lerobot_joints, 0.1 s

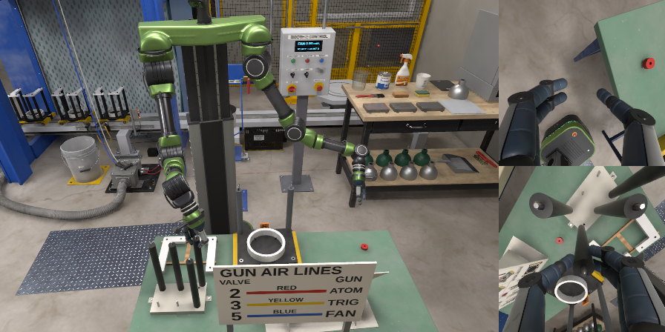R joints -2 30 81 22 -78 147, 691 -162 286, -1 0 -100, -80 -60 1, 17, tips 0 -17 144, 12 17 146, -12 16 146. L joints 65 25 54 54 -83 62, 425 673 106, 32 9 -94, 77 -61 20, 43, tips 0 31 145, 12 -30 146, -12 -30 146. Torso joints 748. Base. Camera 1596 -158 1221, -81 18 -56, 23 97 -2
{"right_j1.pos": -1.7, "right_j2.pos": 29.9, "right_j3.pos": 81.0, "right_j4.pos": 22.2, "right_j5.pos": -77.6, "right_j6.pos": 146.5, "right_grip.pos": 13, "right_thumb_x.pos": 0.0, "right_thumb_y.pos": -17.5, "right_thumb_z.pos": 144.4, "right_index_x.pos": 11.5, "right_index_y.pos": 17.0, "right_index_z.pos": 146.2, "right_middle_x.pos": -11.5, "right_middle_y.pos": 16.3, "right_middle_z.pos": 146.2, "left_j1.pos": 65.5, "left_j2.pos": 25.1, "left_j3.pos": 53.8, "left_j4.pos": 54.3, "left_j5.pos": -82.7, "left_j6.pos": 62.4, "left_grip.pos": 34, "left_thumb_x.pos": 0.0, "left_thumb_y.pos": 30.8, "left_thumb_z.pos": 145.4, "left_index_x.pos": 11.5, "left_index_y.pos": -29.5, "left_index_z.pos": 146.4, "left_middle_x.pos": -11.5, "left_middle_y.pos": -29.6, "left_middle_z.pos": 146.2, "t1.pos": 748.4, "forward.pos": 0.0, "left.pos": 0.0, "turn_left.pos": 0.0}

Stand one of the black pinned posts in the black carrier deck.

{"right_j1.pos": -7.3, "right_j2.pos": 31.9, "right_j3.pos": 81.5, "right_j4.pos": 20.2, "right_j5.pos": -79.0, "right_j6.pos": 150.3, "right_grip.pos": 1, "right_thumb_x.pos": 0.0, "right_thumb_y.pos": -4.5, "right_thumb_z.pos": 139.4, "right_index_x.pos": 11.5, "right_index_y.pos": 5.0, "right_index_z.pos": 142.3, "right_middle_x.pos": -11.5, "right_middle_y.pos": 4.3, "right_middle_z.pos": 142.2, "left_j1.pos": 65.5, "left_j2.pos": 25.2, "left_j3.pos": 53.6, "left_j4.pos": 54.3, "left_j5.pos": -82.7, "left_j6.pos": 62.4, "left_grip.pos": 35, "left_thumb_x.pos": 0.0, "left_thumb_y.pos": 30.8, "left_thumb_z.pos": 145.3, "left_index_x.pos": 11.5, "left_index_y.pos": -29.6, "left_index_z.pos": 146.3, "left_middle_x.pos": -11.5, "left_middle_y.pos": -29.9, "left_middle_z.pos": 146.2, "t1.pos": 748.5, "forward.pos": 0.1, "left.pos": 0.0, "turn_left.pos": 0.0}
